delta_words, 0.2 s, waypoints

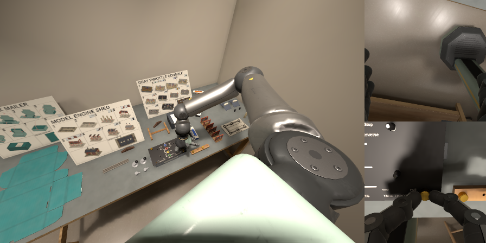R 7 684 366, 2 100 0, 87 -2 50, 8, tips 0 -14 145, 23 97 134, 0 12 146, -23 98 134. L -548 358 -134, 0 100 0, 82 0 57, 126, tips 0 76 145, 23 -74 147, 0 -74 147, -23 -74 147. Base. Head -34 49. Camera 742, 0 75 66, 100 0 0

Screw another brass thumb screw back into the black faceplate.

R left 1 up 1 away 1 tipaway 1 cw 29 close 8t500508497i500493505m500486494r500494505 L right 0 B500500500
